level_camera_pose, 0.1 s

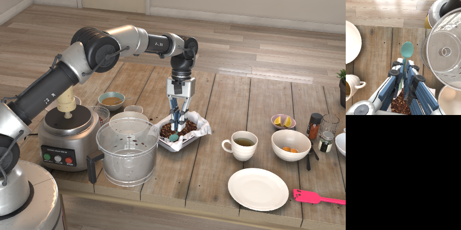R 41 788 1112, -2 96 -26, -93 7 35, 9. Camera 1731, 2 56 83, 100 -3 0
R510697528498596474407507535009

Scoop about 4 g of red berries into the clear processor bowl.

R501688535498597477414510550000
